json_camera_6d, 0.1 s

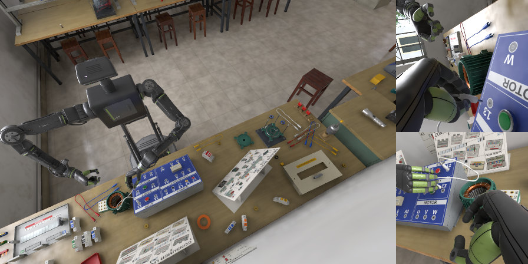R -615 273 1133, 80 -9 60, 46 73 -50, 12, tips 17 28 106, 17 66 107, 7 44 74, -10 40 66, -21 39 60. L -388 328 1089, -8 99 12, 98 10 -16, 0, tips 14 -40 123, 21 -60 126, 4 -52 125, -13 -49 122, -28 -52 109. Base. Camera 2018, -4 -51 -86
{"right": {"position": [-0.615, 0.273, 1.133], "rotation": [0.393, -0.674, -0.626, 0.460, 0.734, -0.501], "gripper": 0.012, "thumb": [0.017, 0.028, 0.106], "index": [0.017, 0.066, 0.107], "middle": [0.007, 0.044, 0.074], "ring": [-0.010, 0.040, 0.066], "little": [-0.021, 0.039, 0.060]}, "left": {"position": [-0.388, 0.328, 1.089], "rotation": [0.170, -0.109, 0.979, 0.982, 0.101, -0.159], "gripper": 0.000, "thumb": [0.014, -0.040, 0.123], "index": [0.021, -0.060, 0.126], "middle": [0.004, -0.052, 0.125], "ring": [-0.013, -0.049, 0.122], "little": [-0.028, -0.052, 0.109]}, "base": [0.000, 0.000, 0.000]}

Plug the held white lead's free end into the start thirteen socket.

{"right": {"position": [-0.616, 0.273, 1.133], "rotation": [0.393, -0.673, -0.626, 0.459, 0.734, -0.501], "gripper": 0.012, "thumb": [0.017, 0.028, 0.106], "index": [0.017, 0.066, 0.107], "middle": [0.007, 0.044, 0.074], "ring": [-0.010, 0.040, 0.066], "little": [-0.021, 0.039, 0.059]}, "left": {"position": [-0.387, 0.328, 1.089], "rotation": [0.163, -0.134, 0.978, 0.983, 0.102, -0.150], "gripper": 0.000, "thumb": [0.018, -0.052, 0.119], "index": [0.021, -0.049, 0.122], "middle": [0.004, -0.051, 0.124], "ring": [-0.013, -0.049, 0.122], "little": [-0.028, -0.052, 0.109]}, "base": [0.000, 0.000, 0.000]}
